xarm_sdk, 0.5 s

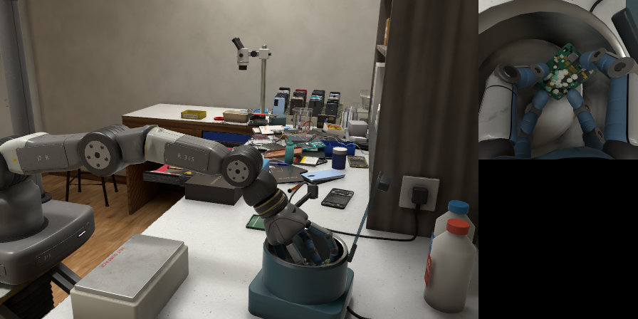R 707 17 85, 62 2 -79, 2 -100 -1, 31, tips 0 -22 123, 37 0 123, 0 23 124, -24 0 123. Camera 758 -656 487, -27 92 -29, 96 29 2
arm.set_servo_cartesian([706.5, 16.5, 84.6, -179.3, -38.3, 0.7])
arm.set_gripper_position(210)
arm.move_thumb(0.0, -21.7, 123.2)
arm.move_index(36.8, 0.0, 123.0)
arm.move_middle(0.0, 22.8, 123.5)
arm.move_ring(-24.3, 0.0, 123.0)

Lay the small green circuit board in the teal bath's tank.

arm.set_servo_cartesian([706.9, 16.9, 79.2, -179.3, -38.3, 0.7])
arm.set_gripper_position(212)
arm.move_thumb(0.0, -25.1, 122.6)
arm.move_index(33.5, 0.0, 122.5)
arm.move_middle(0.0, 25.4, 122.5)
arm.move_ring(-25.6, 0.0, 122.4)
